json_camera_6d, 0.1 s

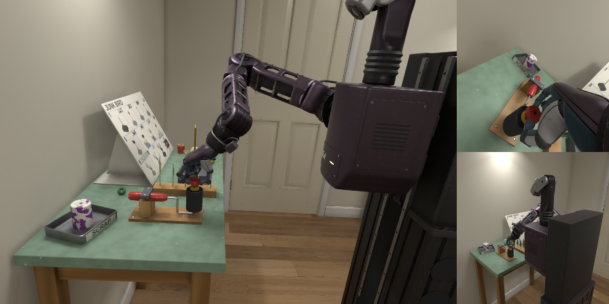R -88 88 708, -7 95 30, -100 -7 1, 13, tips 15 22 90, 15 56 92, 5 38 53, -9 34 48, -18 34 43. Base. Camera 400, 7 -95 -30
{"arm": {"position": [-0.088, 0.088, 0.708], "rotation": [-0.026, 0.294, -0.955, -0.998, -0.070, 0.005], "gripper": 0.013, "thumb": [0.015, 0.022, 0.090], "index": [0.015, 0.056, 0.092], "middle": [0.005, 0.038, 0.053], "ring": [-0.009, 0.034, 0.048], "little": [-0.018, 0.034, 0.043]}, "base": [0.000, 0.000, 0.000]}

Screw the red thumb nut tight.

{"arm": {"position": [-0.088, 0.088, 0.708], "rotation": [-0.521, 0.223, -0.824, -0.851, -0.211, 0.481], "gripper": 0.000, "thumb": [0.015, 0.030, 0.087], "index": [0.016, 0.046, 0.087], "middle": [0.005, 0.038, 0.053], "ring": [-0.009, 0.035, 0.047], "little": [-0.018, 0.035, 0.042]}, "base": [0.000, 0.000, 0.000]}
